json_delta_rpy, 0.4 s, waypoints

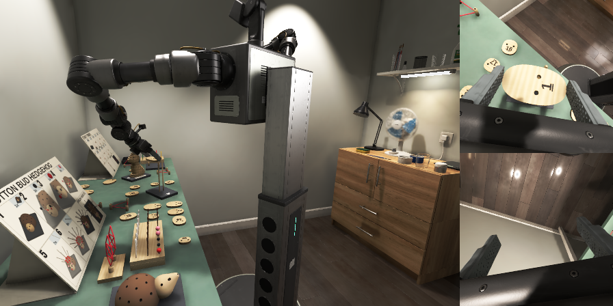R 410 -447 471, 0 0 -100, 0 100 0, 110. L 497 208 199, 0 -70 -71, -100 -1 0, 89. Base. Camera -529 838 480, 63 -75 -22, -76 -65 2

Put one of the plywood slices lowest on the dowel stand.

{"right": {"position": {"x": 0.1, "y": -0.7, "z": -0.3}}, "left": {"position": {"x": -12.9, "y": -27.1, "z": -8.8}, "rotation": {"roll": -0.6, "pitch": 0.1, "yaw": 0.5}, "grip": 0.72}}
